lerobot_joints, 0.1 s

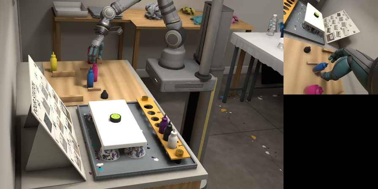R joints 37 21 51 106 16 33 -54, 498 144 150, 2 1 -100, 62 78 2, 45, tips 13 11 105, 18 68 105, 4 68 105. Torso joints 554. Base. Camera 734 1628 741, -27 -85 -45, -96 26 10
{"j1.pos": 36.9, "j2.pos": 20.6, "j3.pos": 51.5, "j4.pos": 106.0, "j5.pos": 16.0, "j6.pos": 32.6, "j7.pos": -54.4, "grip.pos": 56, "thumb_x.pos": 13.0, "thumb_y.pos": 10.7, "thumb_z.pos": 104.6, "index_x.pos": 18.0, "index_y.pos": 68.3, "index_z.pos": 105.5, "middle_x.pos": 3.8, "middle_y.pos": 68.0, "middle_z.pos": 105.3, "t1.pos": 554.4, "forward.pos": 0.0, "left.pos": 0.0, "turn_left.pos": 0.0}

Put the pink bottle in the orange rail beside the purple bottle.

{"j1.pos": 46.9, "j2.pos": 23.0, "j3.pos": 54.3, "j4.pos": 107.0, "j5.pos": 16.6, "j6.pos": 35.5, "j7.pos": -63.3, "grip.pos": 56, "thumb_x.pos": 13.1, "thumb_y.pos": 10.8, "thumb_z.pos": 104.6, "index_x.pos": 18.0, "index_y.pos": 69.1, "index_z.pos": 105.4, "middle_x.pos": 3.8, "middle_y.pos": 67.9, "middle_z.pos": 105.3, "t1.pos": 554.1, "forward.pos": 0.1, "left.pos": -0.2, "turn_left.pos": 0.0}
